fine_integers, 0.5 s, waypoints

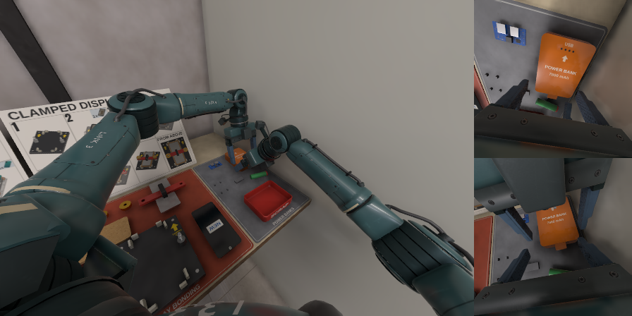R 545 197 41, 30 57 -77, 88 -47 0, 94. L 573 229 47, -11 -21 -97, 89 -46 0, 93. Base. Head 25 36. Camera 109 37 396, 74 35 -58, 43 -90 0
54497,19742,4125,-22824,-13726,-8285,9400,57344,22883,4654,25664,15586,-3127,9300,0,0,0,4423,6207

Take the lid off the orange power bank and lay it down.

54298,19780,3986,-22828,-13728,-8280,9400,57217,22382,3068,25665,15583,-3119,9300,-8,-8,-1,4404,6198
